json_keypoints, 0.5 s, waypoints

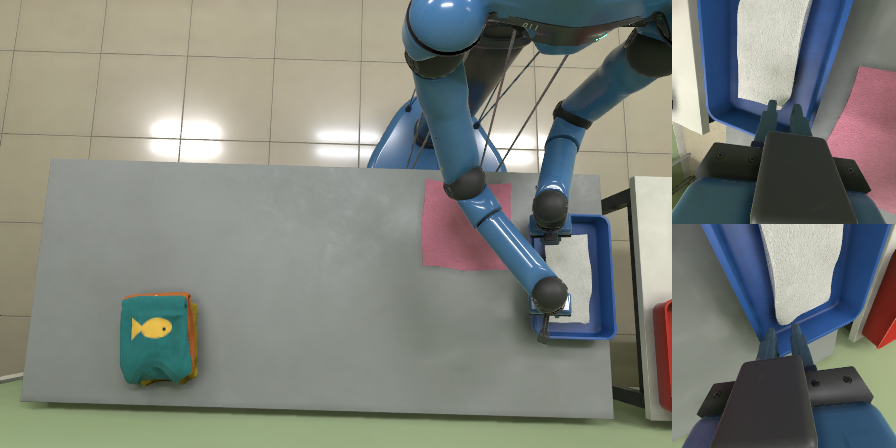R 581 154 87, 18 37 -91, 4 92 38, 22. L 387 170 86, 21 36 -91, -3 -93 -38, 22. Base. Camera 580 -413 1452, -17 1 -99, 1 100 1
{"right": {"points": [558.7, 109.7, 195.8, 579.9, 135.1, 78.5, 581.6, 173.4, 94.5]}, "left": {"points": [362.4, 126.1, 195.1, 386.8, 150.2, 78.3, 388.1, 189.0, 94.1]}, "base": [0.0, 0.0, 0.000]}

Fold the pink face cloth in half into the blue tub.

{"right": {"points": [530.7, 64.3, 224.2, 552.3, 76.2, 104.5, 563.2, 118.8, 119.7]}, "left": {"points": [334.6, 121.6, 222.7, 365.2, 129.9, 104.6, 375.5, 173.1, 119.6]}}
